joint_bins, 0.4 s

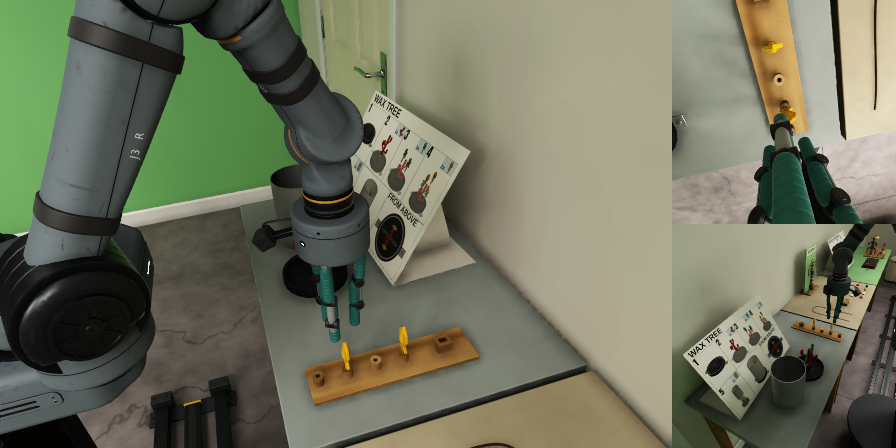R joints 55 -79 23 127 -9 35 -15, 414 -12 901, -1 0 -100, 50 -87 0, 33. Torso joints 756. Base. Camera 308 -492 1389, 20 82 -54, 96 -28 -7

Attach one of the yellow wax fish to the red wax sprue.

131 129 131 130 130 122 125 67 128 128 128 128
